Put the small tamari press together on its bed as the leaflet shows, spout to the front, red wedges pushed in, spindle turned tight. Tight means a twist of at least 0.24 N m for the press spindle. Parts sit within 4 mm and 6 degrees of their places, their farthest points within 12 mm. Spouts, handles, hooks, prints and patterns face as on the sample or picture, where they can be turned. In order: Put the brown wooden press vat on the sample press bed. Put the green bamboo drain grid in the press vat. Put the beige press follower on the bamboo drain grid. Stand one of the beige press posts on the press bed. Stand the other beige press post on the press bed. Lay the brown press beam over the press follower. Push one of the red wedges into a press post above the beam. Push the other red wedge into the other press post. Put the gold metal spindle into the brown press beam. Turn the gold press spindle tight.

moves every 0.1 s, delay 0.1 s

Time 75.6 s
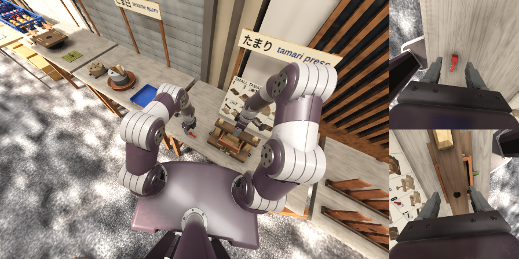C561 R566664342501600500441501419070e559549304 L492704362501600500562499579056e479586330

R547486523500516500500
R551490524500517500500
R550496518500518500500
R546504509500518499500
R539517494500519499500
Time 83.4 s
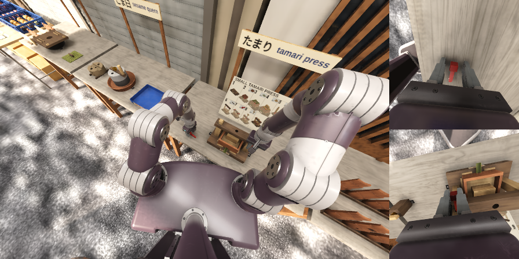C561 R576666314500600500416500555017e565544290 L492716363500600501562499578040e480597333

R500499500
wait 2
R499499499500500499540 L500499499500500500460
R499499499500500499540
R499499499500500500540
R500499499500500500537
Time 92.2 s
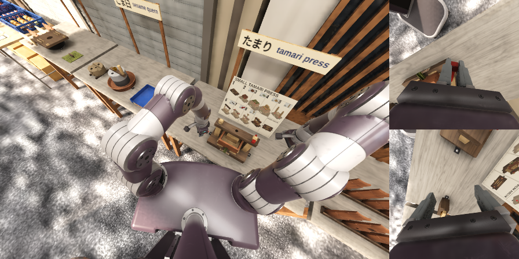C561 R622665310503600503481497598094e590551285 L513675341500600502454498589017e488561307

R555511478498468499500 L539473494499464500500
R554511478498468499500 L531484498499473500500
R553512478498469499500 L519493501500484499500
R551513480499471499500 L508499501500493499500
R541513483499476499500 L501501500
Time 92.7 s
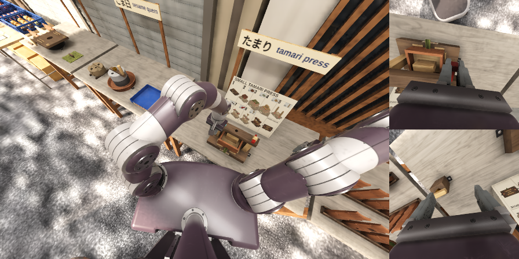C561 R651671298500600501430500571094e608564279 L528665339500600501417499556017e493560305

R529513487499483499500
R515510493500491499500
R505507497500496499500
hold
hold
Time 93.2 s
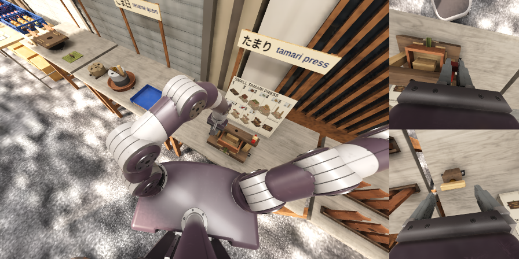C561 R662677293500600501416500554094e614571278 L529666339500600501417499555017e493560305

hold
R499507498500501500500 L501499501
R498515496500502500500 L502499502501500499500
R498521496 L503500503
R498521497 L503499504
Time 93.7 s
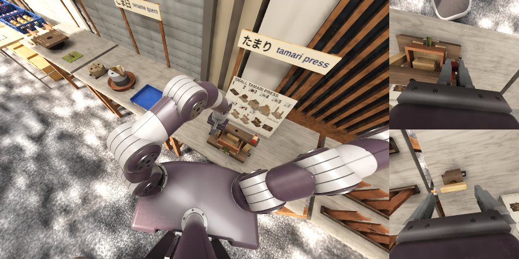C561 R662681292500600501417500555094e616575278 L530666340500600501417500555017e493560306

R498516499 L503499505500499499500
R499509499 L502499505
R499504499 L501499504
L501499502
hold
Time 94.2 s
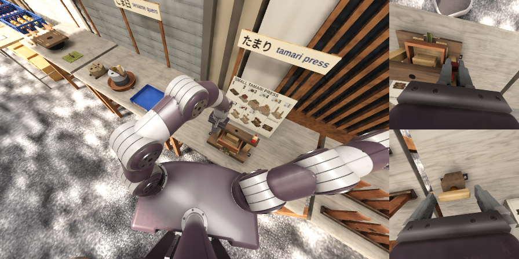C561 R662688292501600501417500555094e617579278 L531666343501600501416500555017e494562307

hold
R499499500500500500460 L499499499500501500540
R499499500500500500460 L499499499500501500540
R499499499500500500460 L499500499500500500540
R499498499500500500490 L499500499500500500537
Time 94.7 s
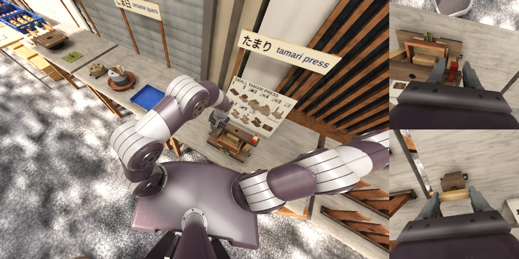C561 R662688292501600500417500555070e617579278 L532666343501600501417500555057e494562307

R499498499500500500490
R499498499500500500490
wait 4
L498499499
hold
L498499499
hold
hold
L500497502501508500500
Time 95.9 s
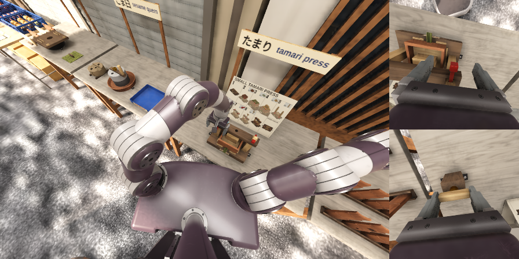C561 R662688292500600500417500555070e617579278 L531666343501600501417500555094e494562307

L502495505501519500500
L505494509501535499500
L506494512502548499500
L506496512503554500500
L505498509504555501500
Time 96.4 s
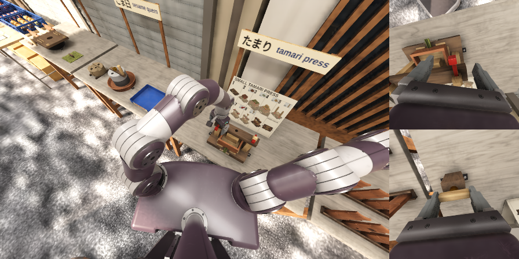C561 R662688292500600500417500555070e617579278 L534664347502600503461498592094e495562309

L503499505504555501500
L501498502504551501500
L500499500503541501500
L499499499502529500500
L499499499501515500500
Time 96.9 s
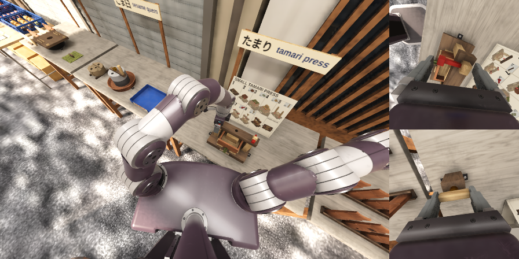C561 R662688292500600500417500555070e617579278 L536664350504600507548492588094e495562309

hold
hold
L499499499500500500500
hold
L499499499500500500460
L500499502500500500460
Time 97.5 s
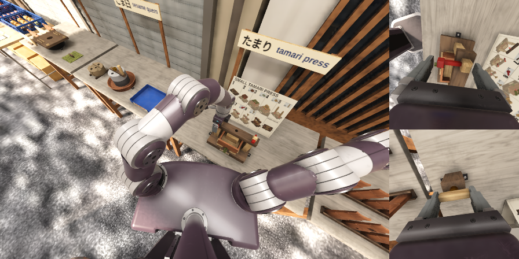C561 R662688292500600500417500555070e617579278 L536664350505600507555492583092e495562309

L502500505500500500460
L504500507500500500460
R499499500 L504500507500500500460
L503500506501500499460
L503500505501500499460
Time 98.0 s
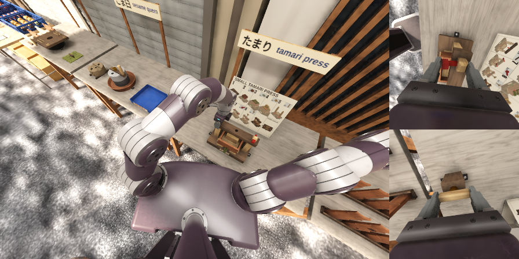C561 R662688292500600500417500555070e617579279 L538663353504600505555494583059e496564311

L502500504501500499460
hold
hold
hold
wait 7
L503501505
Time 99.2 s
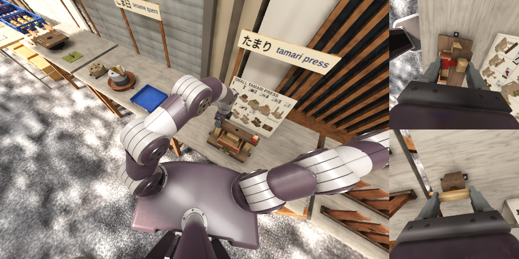C561 R662688292500600500417500555070e617579279 L538663353503600504555495583059e497565312

L505501508
L506501510
L507501512
L508502514
L509502515
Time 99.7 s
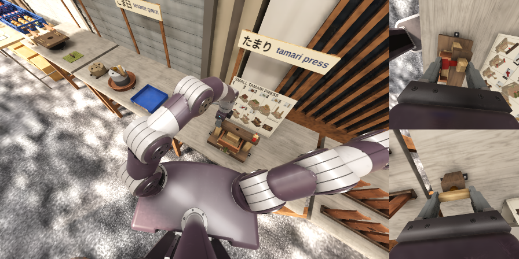C561 R663688294501600502417500555070e618579280 L540663355502600502555497583059e499567315

L509502516
L509501515
L507501512
L504501508
L501501504
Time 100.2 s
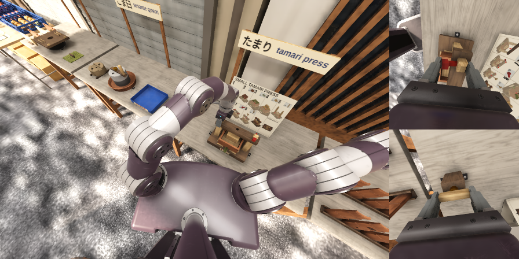C561 R663688293501600501417500555070e618580280 L539663355502600502555497583059e499567314

L499501499
L498501497504500497500
L497500496
L499500500
L502500504
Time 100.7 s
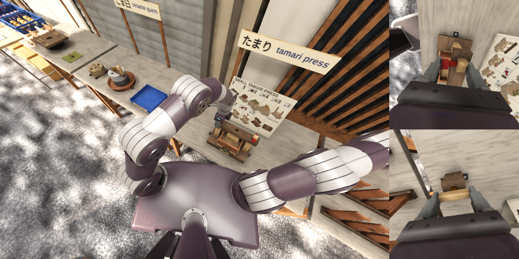C561 R662688292500600500417500555070e617579279 L538663353504600505555493583060e497564311

hold
hold
hold
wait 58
L499499500502500499510
L498498498
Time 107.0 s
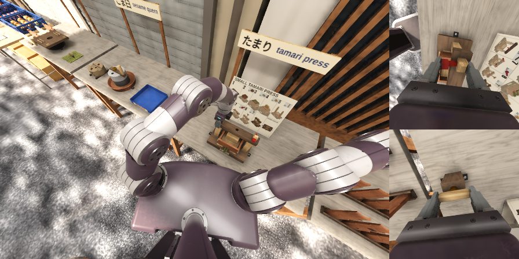C561 R662688292500600500417500555070e617579279 L538663353504600505555494583060e497565312

L498498498
L498499498
hold
hold
hold
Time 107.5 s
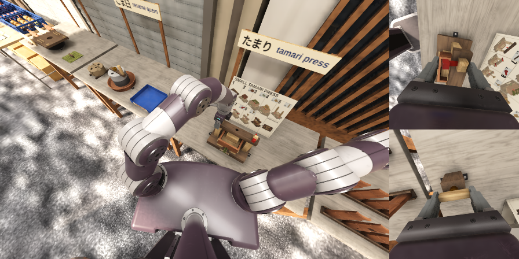C561 R662688292500600500417500555070e617579278 L538663353504600506555492583070e496564310

hold
L498490500
L499482501
L503485506
L506495510
L504504508
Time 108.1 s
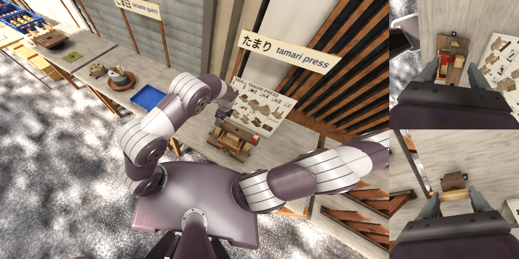C561 R662688292500600500417500555070e617579279 L539658355504600506555492583070e496563311

L500509503
L499507499
L498503498
L495500493
L492500489
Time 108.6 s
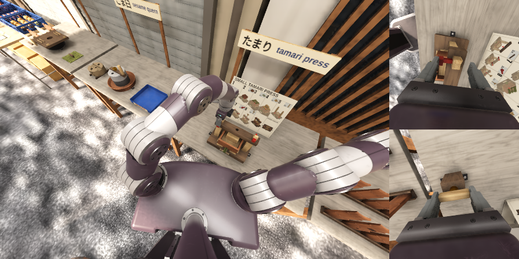C561 R662688292500600500417500555070e617579278 L539661355504600506555493583070e497564311

L494503491
L497507496
hold
L499501499
hold
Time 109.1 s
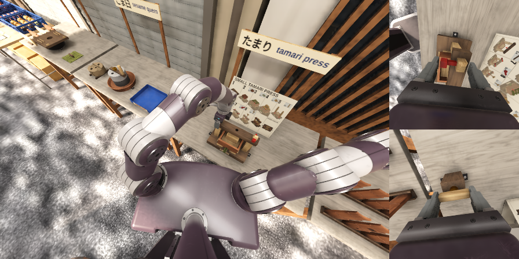C561 R662688292500600500417500555070e617579278 L538663353504600506555492583070e496564311

hold
L499501501500500500460
L500502502500500501460
L500501502500500500460
L500502501501500500460
L499502500501500500460
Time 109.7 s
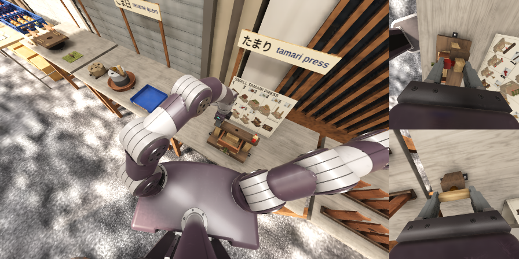C561 R662688292500600500417500555070e617579279 L538663354504600506555493583044e497565311

L498502499500500500460
hold
hold
hold
L499499499
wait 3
L499499499500500500520
hold
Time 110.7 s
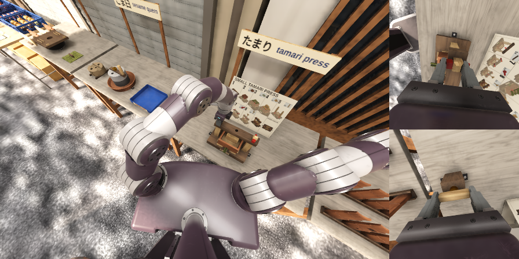C561 R662688292500600500417500555070e617579278 L538663354504600507555492583038e497564311

hold
hold
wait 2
R499493499 L498496499
R499486499 L497492499
R499476499 L490485500
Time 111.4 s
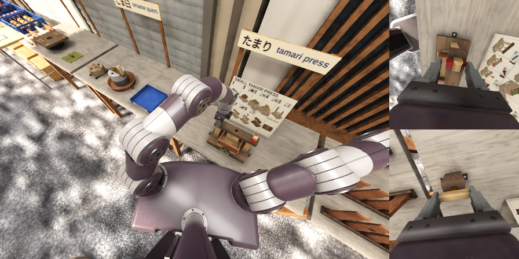C561 R662686292500600500417500555070e616577278 L538662354504600507555492583058e496563311

R498468499 L480481501
R498462499 L465484502499500501500
R498462500500499500500 L452490502498500502500
R494463503500494500500 L443494503498500502500
R487464508500487500500 L440496504498500502500
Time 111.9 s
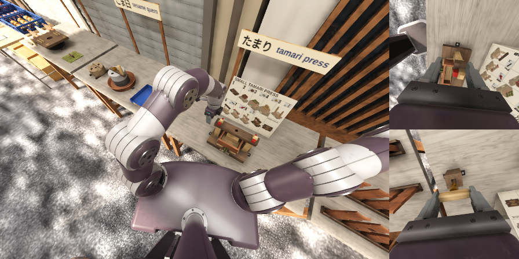C561 R661668293501600501415500552070e610565277 L518655356502600505555494583058e484555309

R474466518500475500500 L438498503498500502500
R462469526500463500500 L438499502498500502500
R455470531499455500500 L440499502
R452471533499452501500 L445499501498500501500
R452472534500451501500 L459499500
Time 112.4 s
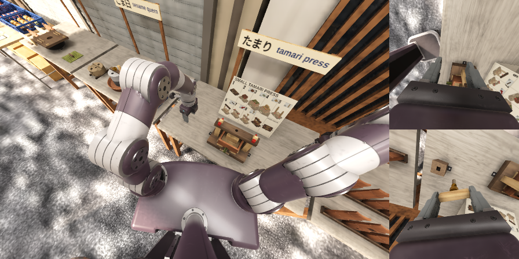C561 R642651307501600500401501487070e594550282 L488655358501600502555498583058e470550309

R452472534500450501500 L474500500
R452472534500450501500 L487500500
R450473534500450501500
R448477531500450501500
R445482526500451501500
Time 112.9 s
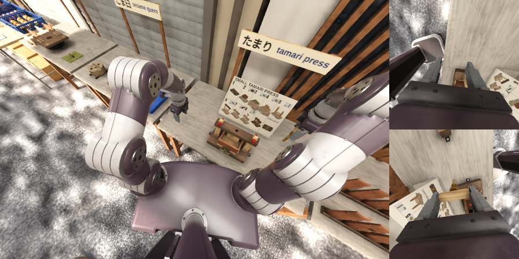C561 R616637326501600500451500413070e576541285 L481655358500600501555499583058e467550309

R440489520500451501500
R437495516500450501500
R435498514500450501500
R435499513500450501500
R437501512500452501500
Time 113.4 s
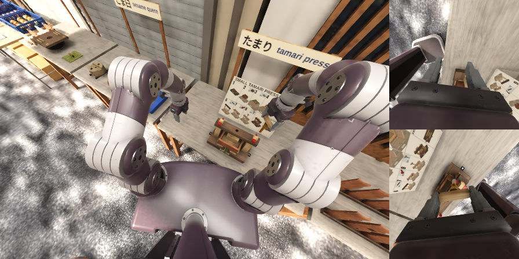C561 R584635336502600500540499409070e561537284 L481655358500600501555499583058e467550309

R441503511500455502500
R454507509500465502500
R469510506500476501500
R484510503501487501500
R495507500
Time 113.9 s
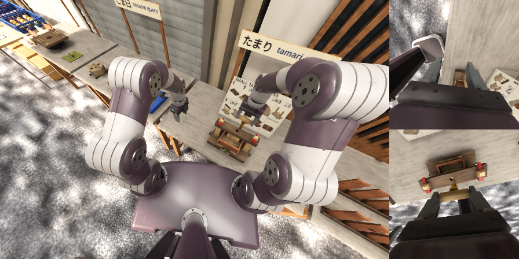C561 R563639340501600500583499444070e554538287 L481655358500600501555499583058e468550309

hold
hold
hold
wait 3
L501499499
hold
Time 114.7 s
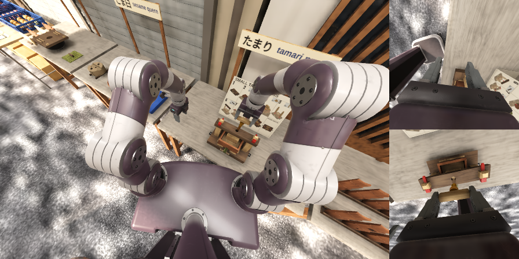C561 R563640340500600500583500444070e554538287 L481655358500600501555499583058e467550309

hold
hold
R499501499
R499504500499500500500
R500507500
R500510501
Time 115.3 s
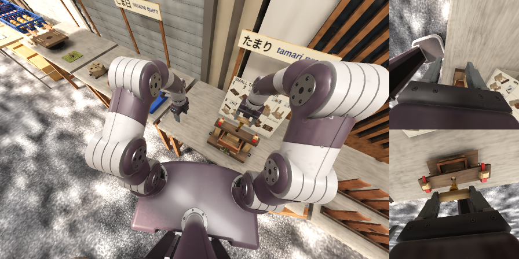C561 R563641341500600499583500444070e555539289 L481655358500600501555499583058e468550309

R499513500
R499516499
R500521498
R500524499
R500523499
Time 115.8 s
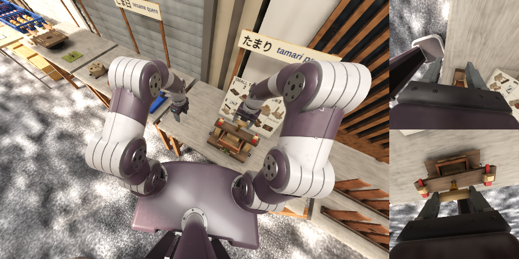C561 R563651341500600499583500444070e556543296 L481655358500600501555499583058e468550309

R500519499
R499513498
R499506498500501500500
R500501498500510500500
R500501498500521500500
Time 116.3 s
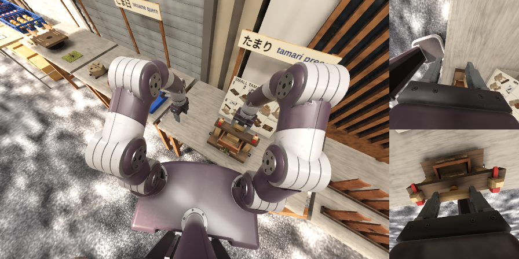C561 R563659341500600499582500443070e556546299 L481655358500600501555499583058e468550309

R500501499500537500500
R500501498500551500500
R500501498500557500500
R500500498501558500500
R500500498501558500500
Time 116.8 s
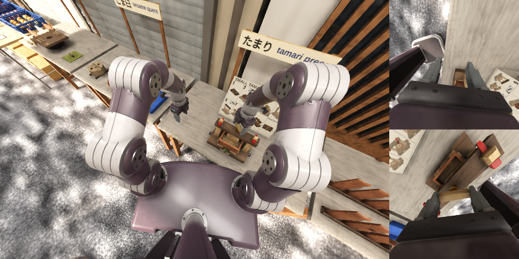C561 R563659341499600500514500401070e556546299 L481655358500600501555499583058e468550309

R500500498500558500500
R500500498500558500500
R499500498500557500500
R499500498500557500500
R500500498500558500500
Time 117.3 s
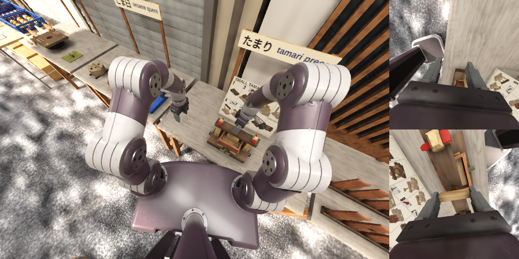C561 R562659341500600501419501441070e556546299 L481655358500600501555499583058e467550309

R500500498500558500500
R500500498500557500500
R500500498500557500500
R500500498500558500500
R500500498499558500500
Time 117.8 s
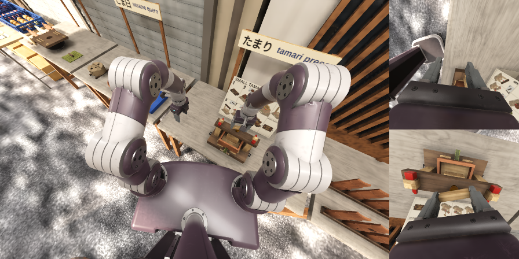C561 R562659341501600501410500543070e556546298 L481655358500600501555499583058e468550309

R500500498499557500500
R500500498499557500500
R500500498499558500500
R499500498499558500500
R499500498500557500500
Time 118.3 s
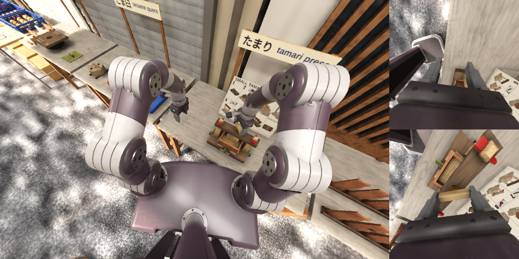C561 R563659340501600500496500600070e556546299 L481655358500600501555499583058e468550309

R499500498500557500500
R500500499499558500500
R500500499499558500500
R499500499500556500500
R499500498500547500500
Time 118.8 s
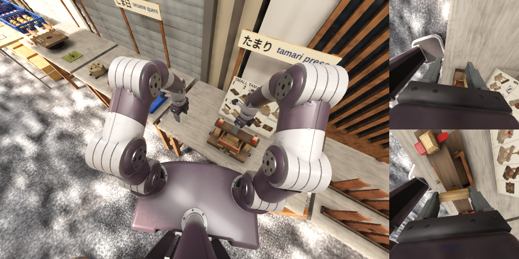C561 R563659340500600499586500551070e556547299 L481655358500600501555499583058e468550309

R499500499500535500500
R500500499500520500500
hold
hold
hold
